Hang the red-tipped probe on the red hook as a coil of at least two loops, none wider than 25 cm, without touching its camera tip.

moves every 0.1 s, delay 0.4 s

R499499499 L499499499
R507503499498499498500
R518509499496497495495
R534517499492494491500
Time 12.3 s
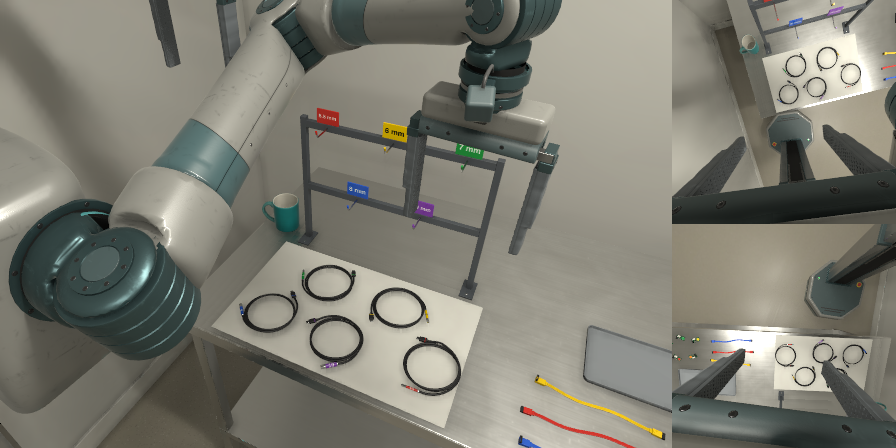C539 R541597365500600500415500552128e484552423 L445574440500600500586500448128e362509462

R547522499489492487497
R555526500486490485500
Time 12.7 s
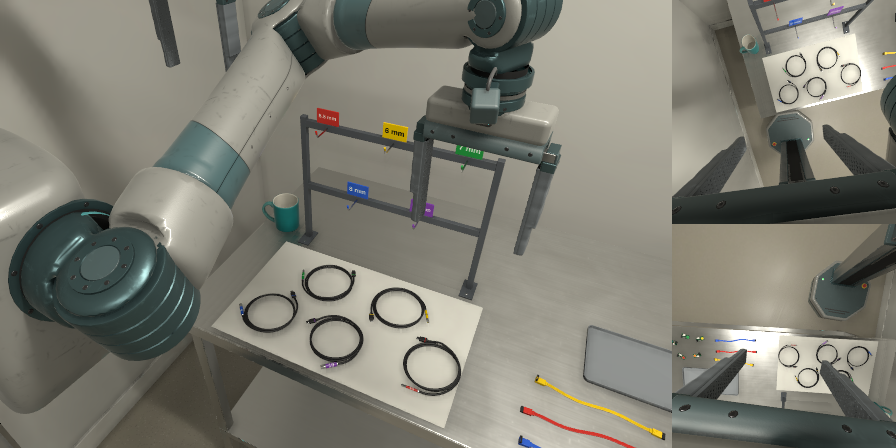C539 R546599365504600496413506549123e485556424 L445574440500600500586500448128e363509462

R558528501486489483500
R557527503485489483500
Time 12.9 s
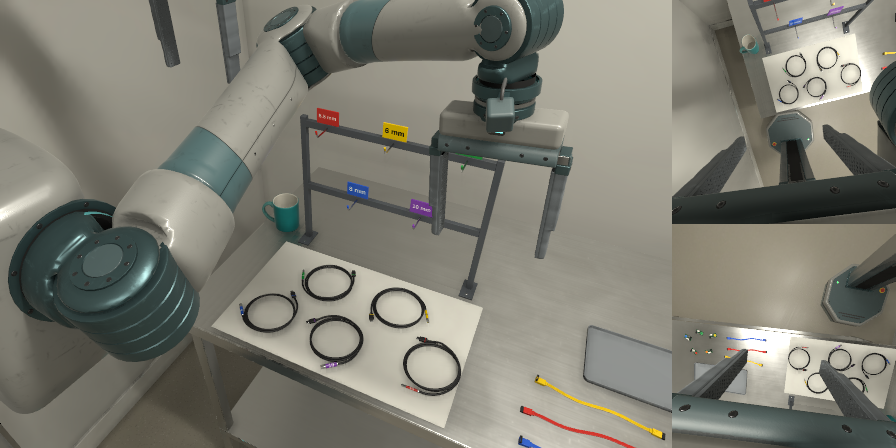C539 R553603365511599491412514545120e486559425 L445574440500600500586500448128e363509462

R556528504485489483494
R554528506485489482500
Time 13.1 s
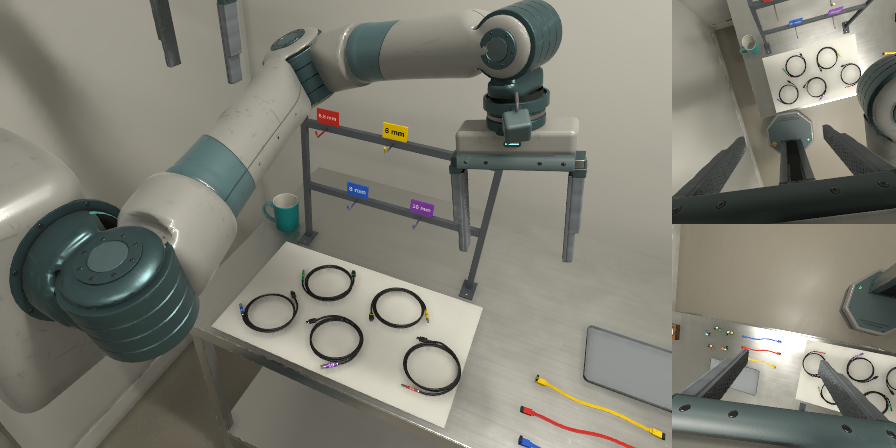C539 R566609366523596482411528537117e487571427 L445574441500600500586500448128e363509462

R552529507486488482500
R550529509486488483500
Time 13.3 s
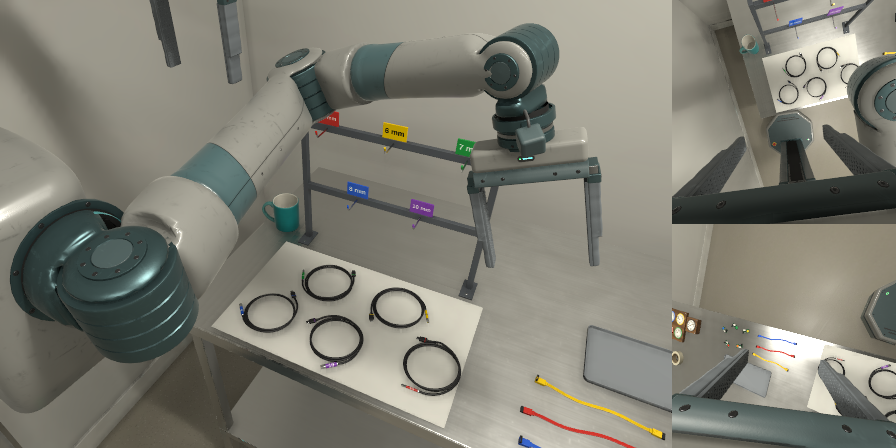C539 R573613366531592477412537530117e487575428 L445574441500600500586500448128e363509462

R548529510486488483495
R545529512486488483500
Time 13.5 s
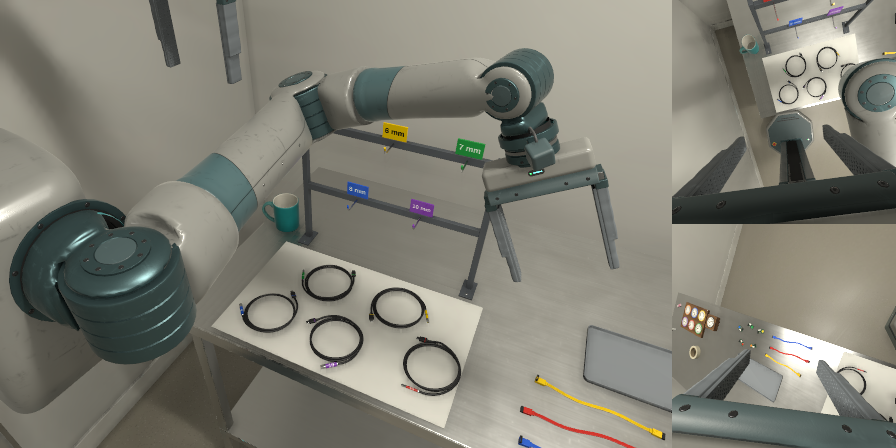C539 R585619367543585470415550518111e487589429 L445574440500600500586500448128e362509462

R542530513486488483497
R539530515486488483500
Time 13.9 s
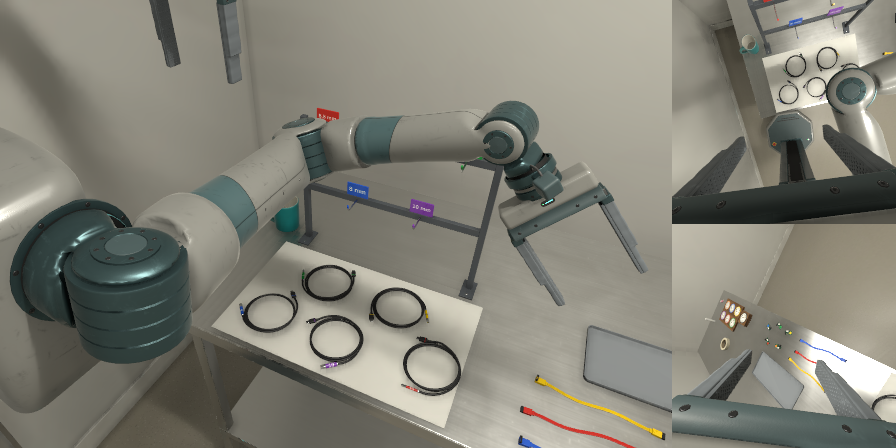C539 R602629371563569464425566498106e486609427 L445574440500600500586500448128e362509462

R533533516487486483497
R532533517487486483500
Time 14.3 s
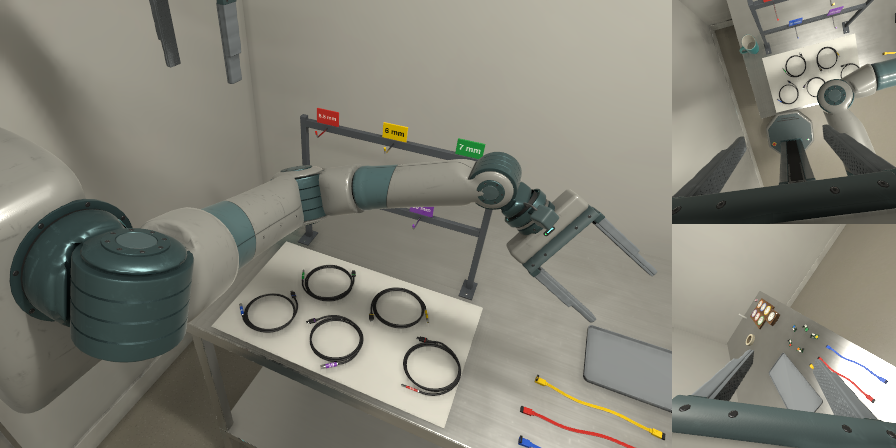C539 R615640376579550465441577476100e483630421 L445574441500600500586500448128e362509462

R527532515488484485495
R526533515488483486500
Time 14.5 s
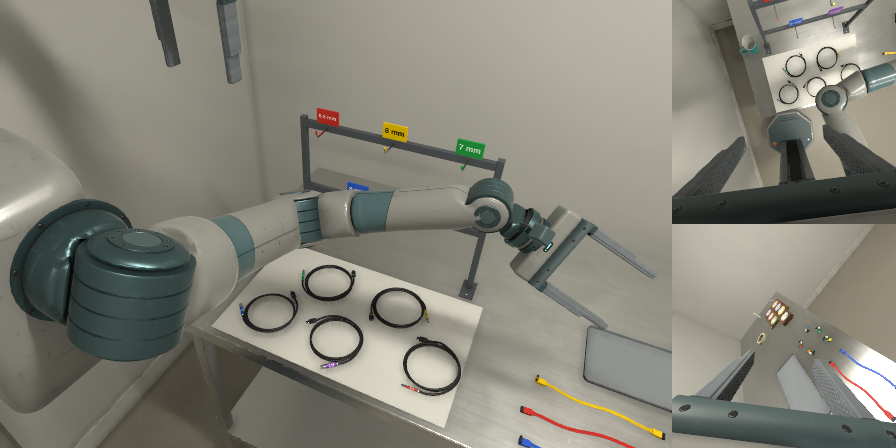C539 R620645378584542467448579469097e483635419 L445574441500600500586500448128e362509462

R526532514488482486497
R525532513487482487500
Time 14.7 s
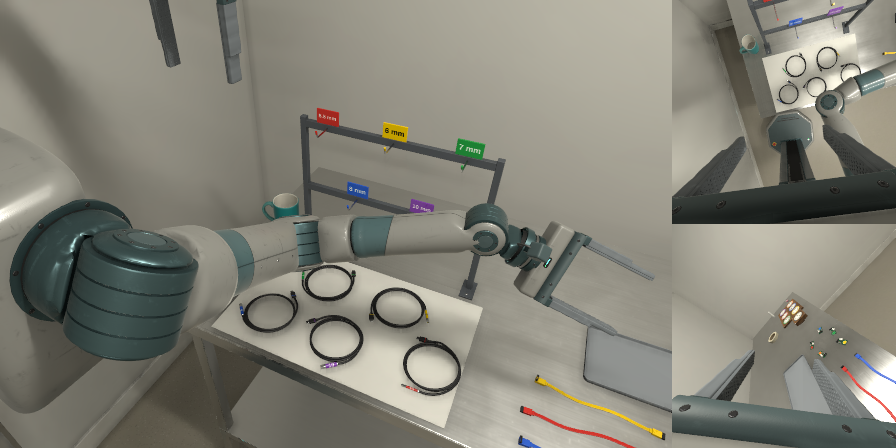C539 R625650381590532471458581459097e482645414 L445574440500600500586500448128e362509462

R525531512487482488497
R524530512487481489500
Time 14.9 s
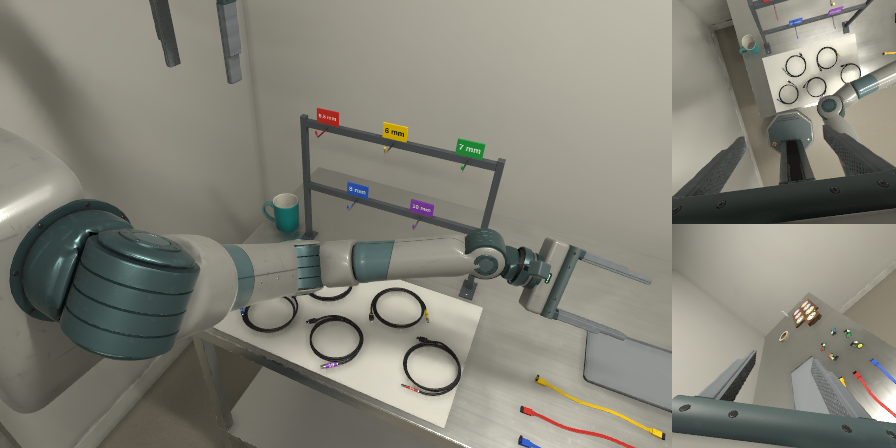C539 R630656384595522477469581450092e482654407 L445574440500600500586500448128e362509462

R523529511487481490497
R522529510487480491500
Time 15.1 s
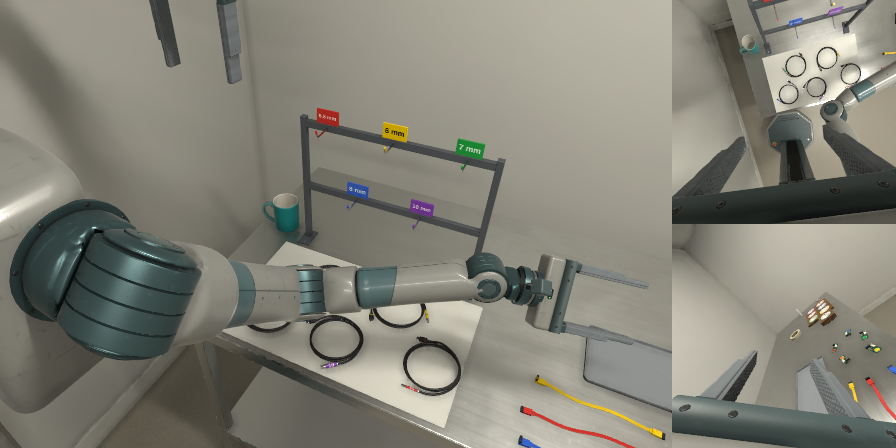C539 R634661386598513486481579441089e483663398 L445574440500600500586500448128e362509462

R521527509487480492497
R519525507486479493500
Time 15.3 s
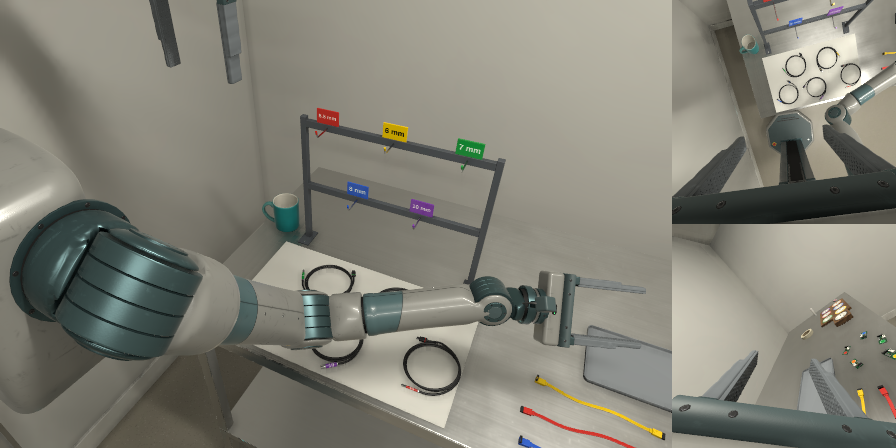C539 R639667388600505495493575434086e486670388 L445574440500600500586500448128e362509462

R517523506486479495497
R514521505485479496500
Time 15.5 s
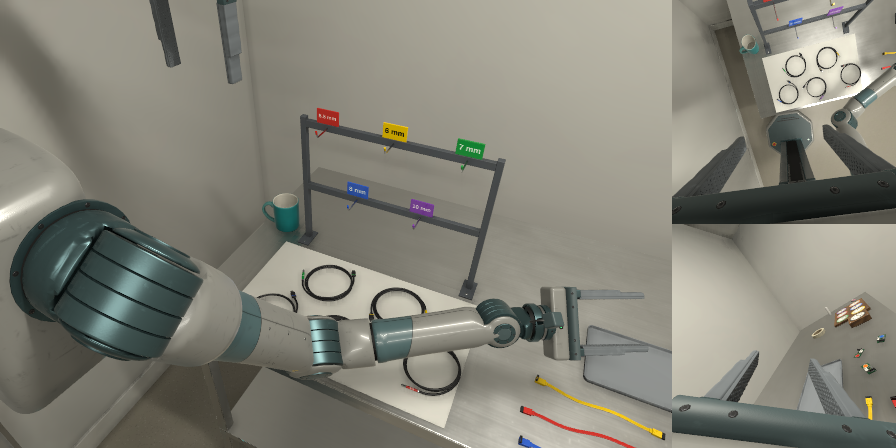C539 R644673391600498508507568427083e492677372 L445574440500600500586500448128e363509462

R511519504485479498500
R508517503485480499500e540480441
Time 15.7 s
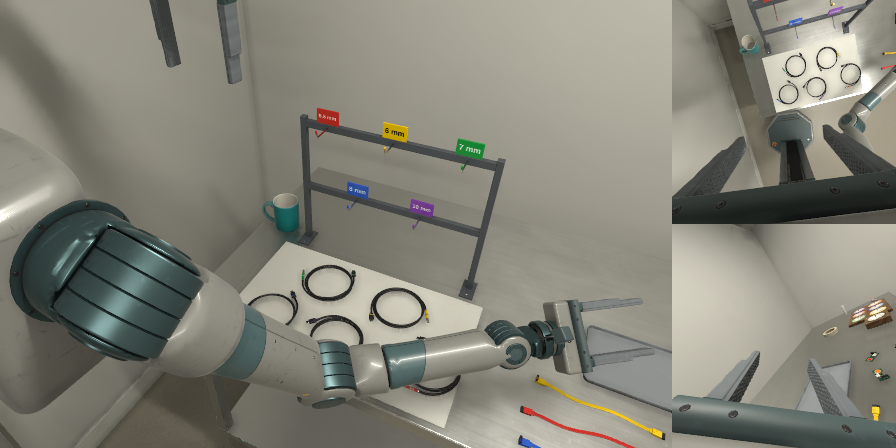C539 R647677392599495516516564425080e495678366 L445574440500600500586500448128e362509462

R505516503485480500495e538476448
R500516504484480501500e536473454
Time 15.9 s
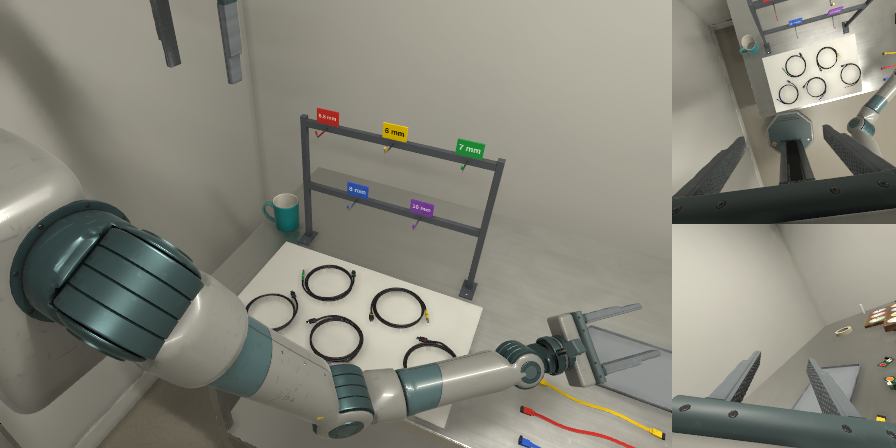C539 R650682393595494531529555422077e505678348 L445574440500600500586500448128e363509462

R496516503484480502497e534471455
R492515504484480502500
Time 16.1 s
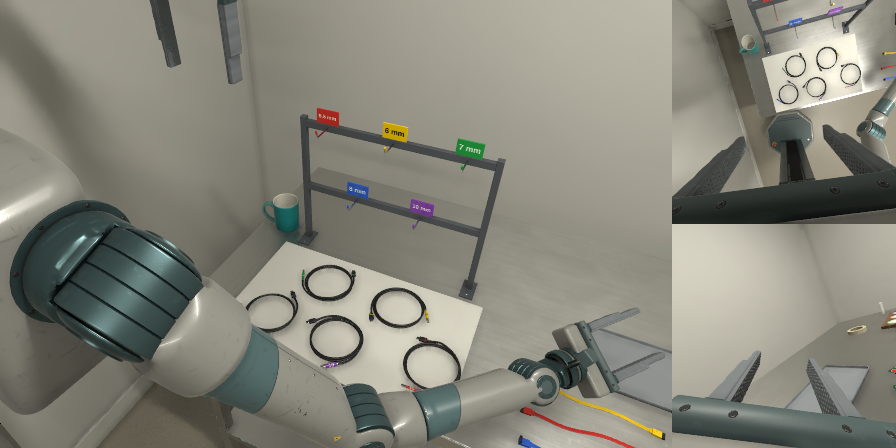C539 R652685394591496542539548421077e511676337 L445574440500600500586500448128e362509462

R488515503484480503497
R485513504483481503500
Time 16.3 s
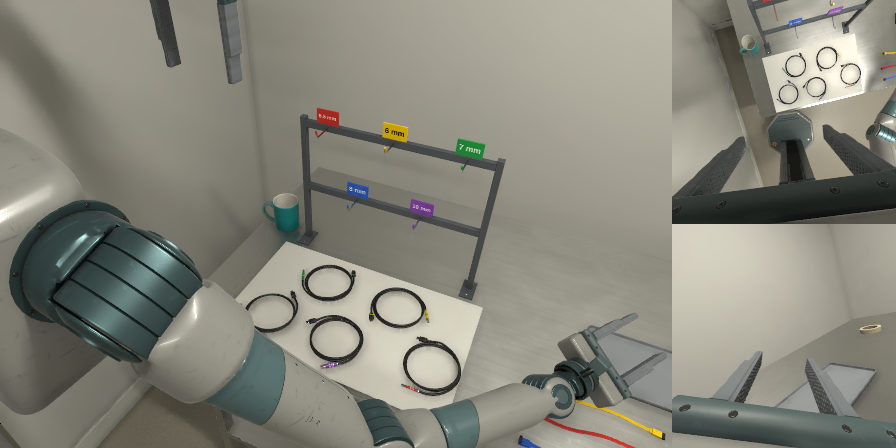C539 R653687395587499550545543422072e514674334 L445574440500600500586500448128e362509462

R481512505483481504500
R477510506483482504500
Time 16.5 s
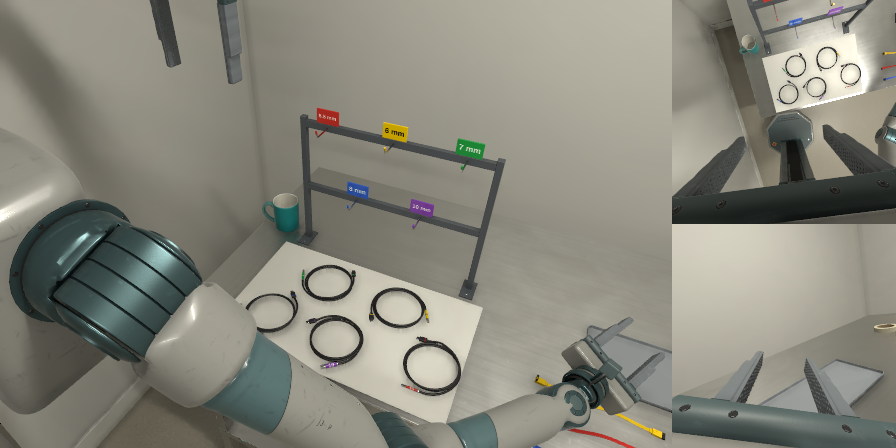C539 R652691396579506561556534424069e522667322 L445574440500600500586500448128e362509462

R474509506483482504495
R472507506482482504500
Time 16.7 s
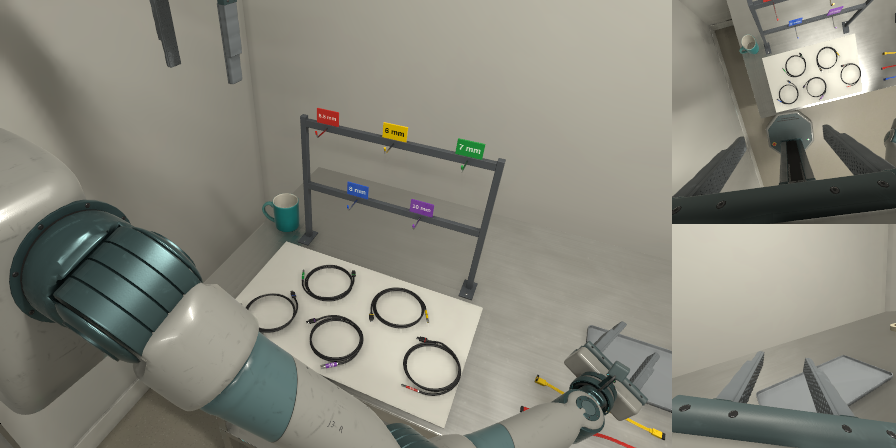C539 R651693396573511567562530427066e524665319 L445574440500600500586500448128e362509462

R470507506482483504497
R468505506482483505500
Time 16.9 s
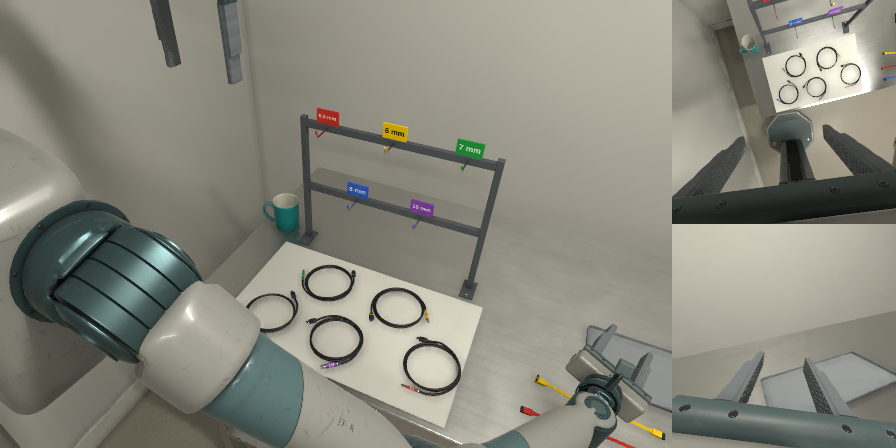C539 R648696397566520573569524431066e528660314 L445574440500600500586500448128e362509462

R466505505482483505497
R464503505482483504500
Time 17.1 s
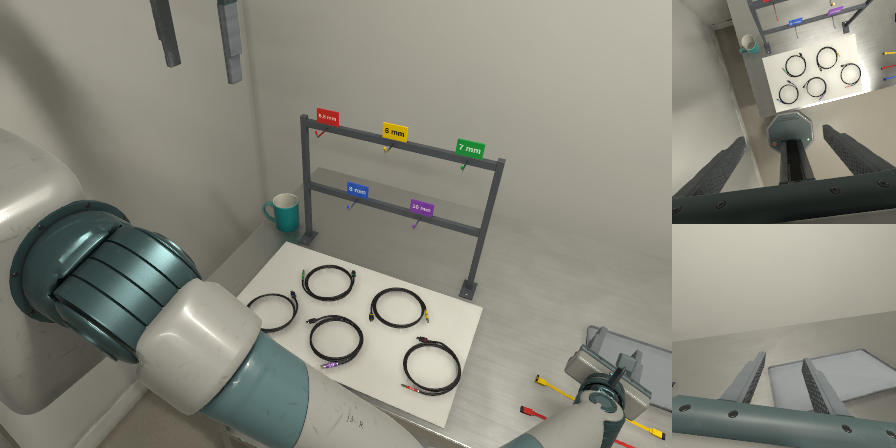C539 R644697398558528577575519437061e532654308 L445574440500600500586500448128e362509462

R462503504482483504497
R460503505481484504500
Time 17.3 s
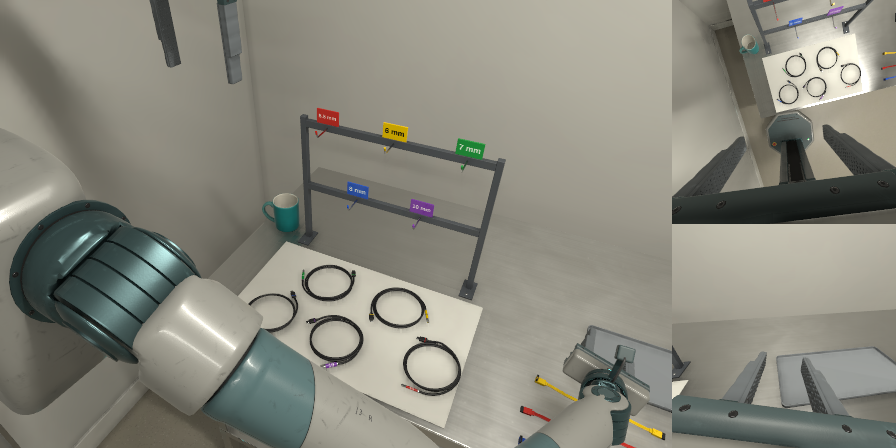C539 R639699399549538578581514442058e536647304 L445574440500600500586500448128e362509462

R460502504481484504497
R459502505481485503500
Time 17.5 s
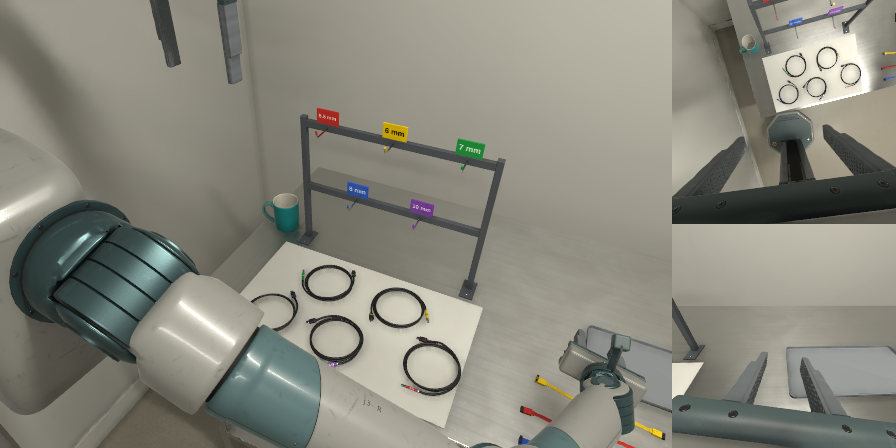C539 R632700401538550578587510451055e541637300 L445574440500600500586500448128e362509462

R458502504481485503500
R457502505480485503500
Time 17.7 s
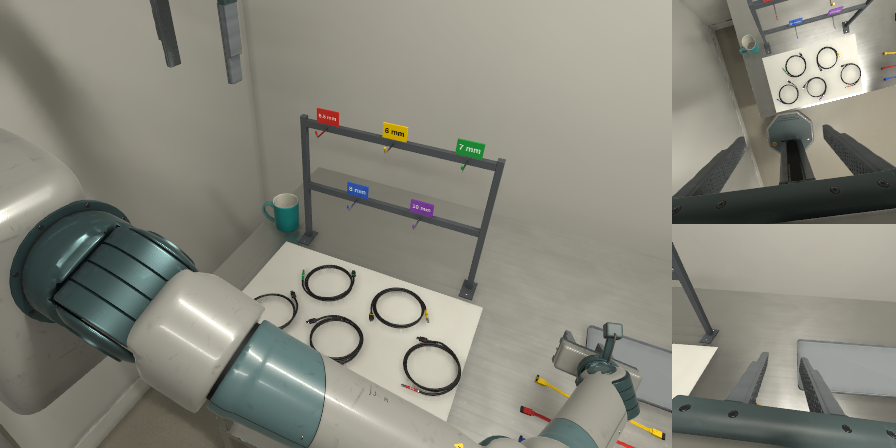C539 R627701401532556576590507457052e542634299 L445574440500600500586500448128e362509462

R456501504480486503495e510485514
R456501505480486503500e509488517
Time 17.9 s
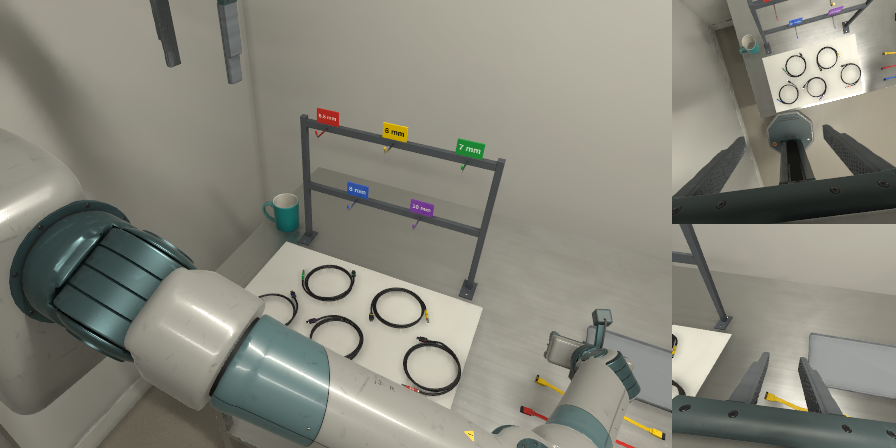C539 R619702402522567571594504466049e546626299 L445574440500600500586500448128e362509462

R456502505479487502497
R455504506479487502500
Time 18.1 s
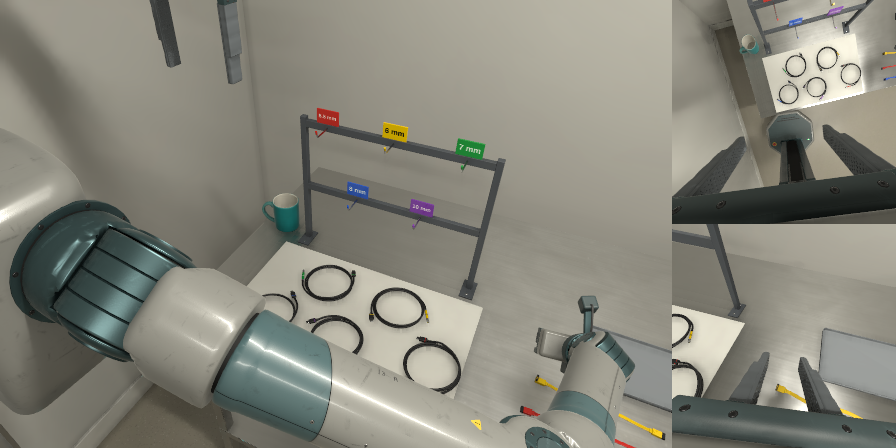C539 R613702403517573566596502472049e547624299 L445574440500600500586500448128e362509462

R455506506479488501497
R455509506479488501500
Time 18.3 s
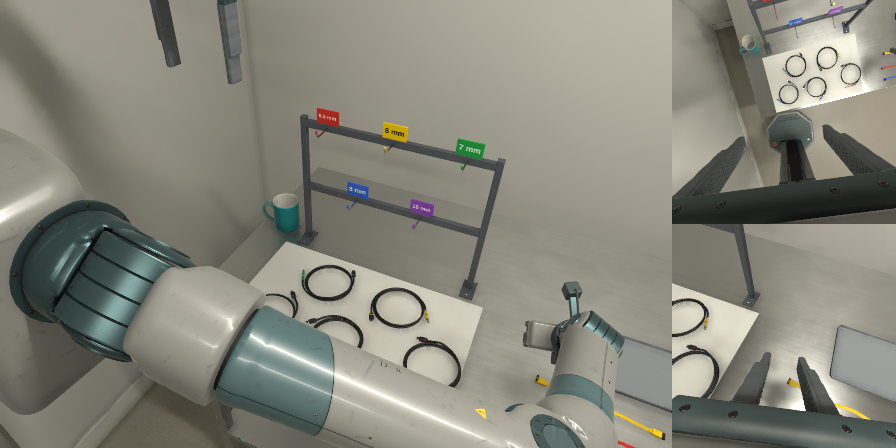C539 R604703404510582556598501482044e549619301 L445574440500600500586500448128e362509462

R456512505478488500497
R457517506478489500500
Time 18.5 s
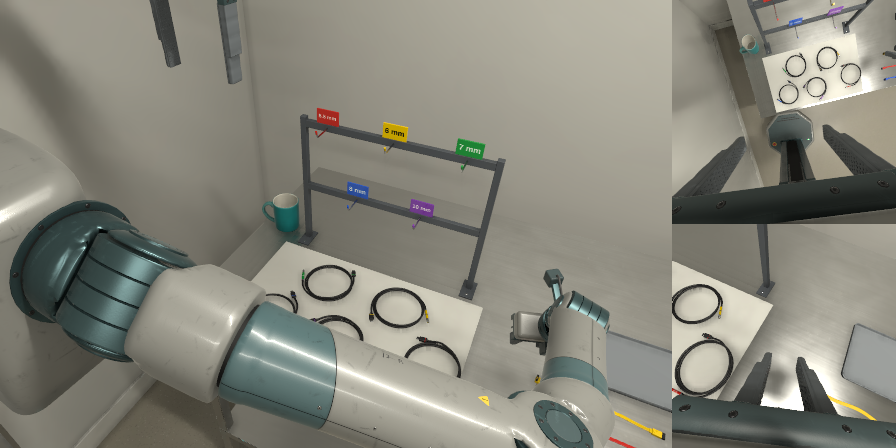C539 R599703404506587548599500488041e549618303 L445574440500600500586500448128e362509462

R458520505478489499500
R463520504480490499500
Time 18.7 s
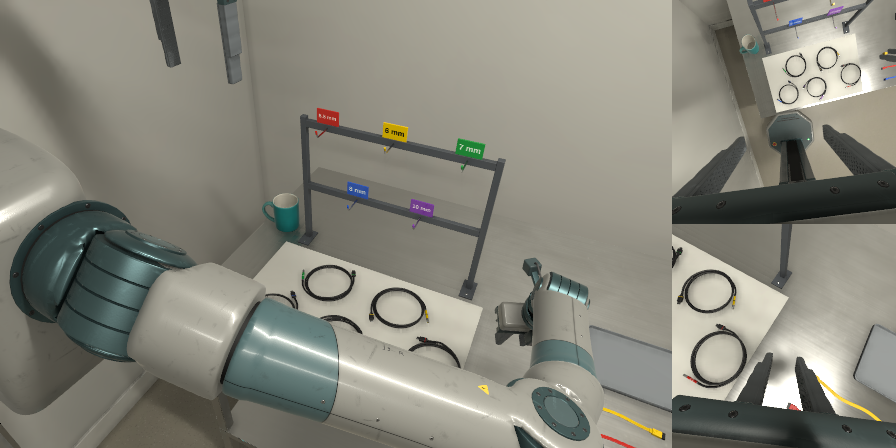C539 R589705406502594535600499497038e551619309 L445574440500600500586500448128e362509462

R469517504483492499500
R478511503489495499500
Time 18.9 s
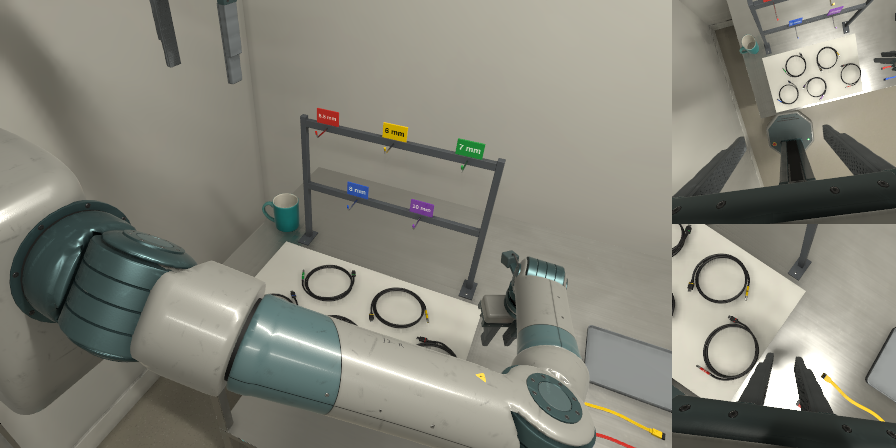C539 R584707406500597526600499502035e551620311 L445574440500600500586500448128e362509462

R487506501494497500500
hold
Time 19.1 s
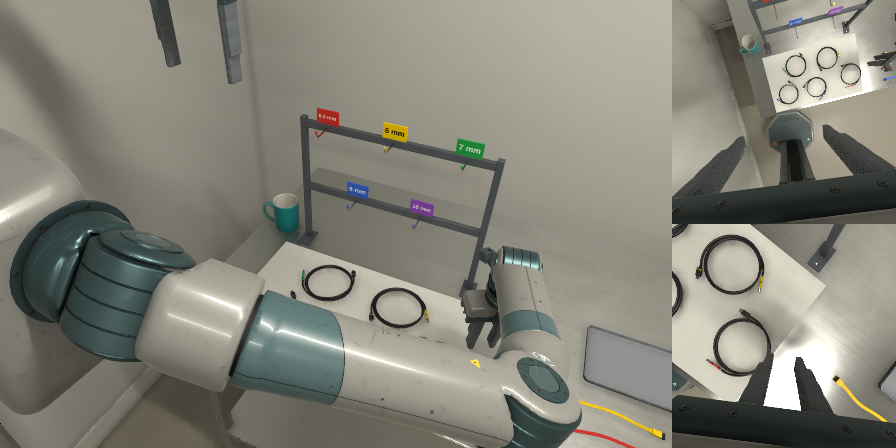C539 R577711407500599513600499508035e551622318 L445574440500600500586500448128e362509462

hold
hold
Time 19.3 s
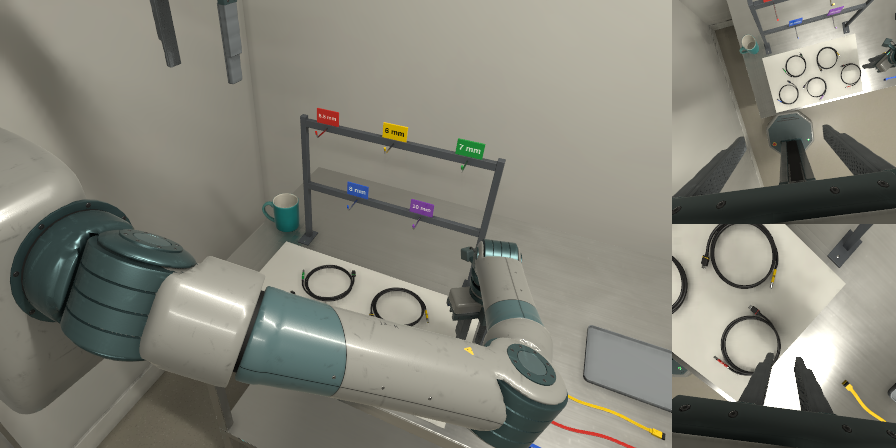C539 R572714408500600503599500513035e551625324 L445574441500600500586500448128e362509462

hold
hold
